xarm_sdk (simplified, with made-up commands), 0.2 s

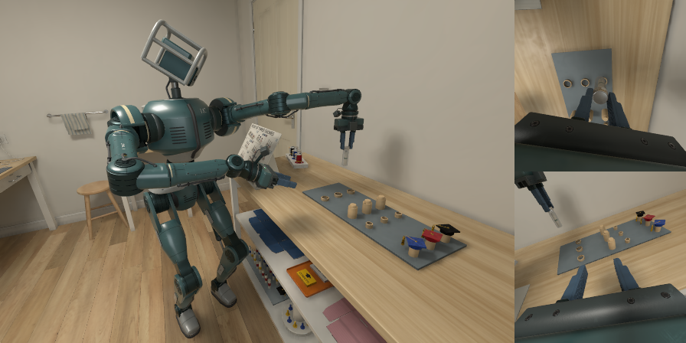R 511 144 165, 46 80 -39, 86 -51 -2, 49. L 524 518 218, 0 0 -100, 60 80 -1, 26. Base. Camera 992 -440 484, -70 63 -34, 68 73 -5
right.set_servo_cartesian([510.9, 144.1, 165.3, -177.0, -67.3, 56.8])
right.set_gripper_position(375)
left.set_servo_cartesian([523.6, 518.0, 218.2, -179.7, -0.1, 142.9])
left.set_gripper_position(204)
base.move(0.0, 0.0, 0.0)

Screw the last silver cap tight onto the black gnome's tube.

right.set_servo_cartesian([510.8, 144.1, 165.1, -177.0, -67.3, 56.8])
left.set_servo_cartesian([559.0, 464.0, 217.2, -179.7, -0.1, 158.4])
left.set_gripper_position(129)
